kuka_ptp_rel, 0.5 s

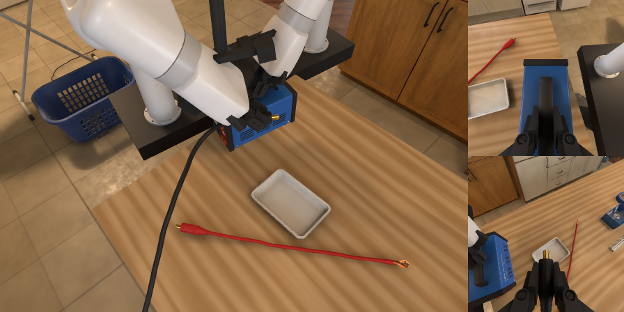R joints 19 -13 -27 115 36 67 -85, 538 -287 1112, 28 59 -76, 91 -43 0, 20. L joints 27 8 26 111 28 42 -61, 384 -166 1006, -5 -52 -85, -100 9 1, 20. Camera 840 -497 1492, -52 29 -80, 54 84 -5

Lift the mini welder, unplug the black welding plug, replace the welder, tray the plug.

R: GRIP(0.0)
L: PTP_REL {A1 6.53, A2 2.24, A3 -0.19, A4 10.26, A5 -2.97, A6 -23.11, A7 19.61}
L: GRIP(0.4)
